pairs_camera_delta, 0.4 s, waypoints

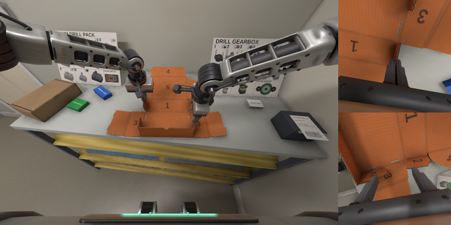R 108 -8 490, 0 39 92, 2 -92 39, 78. L -124 -69 563, 0 51 86, -100 -2 1, 2. Base. Head 0 50. Camera 1322, 0 -64 -76

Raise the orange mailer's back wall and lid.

R: position x=+3 y=+4 z=+7 rotation rx=+0.8 ry=+0.5 rz=-0.3 grip=+1 | L: position x=+0 y=+17 z=-16 rotation rx=+17.1 ry=+0.5 rz=+0.3 grip=-2 | head pan=+0.0 tilt=-0.1
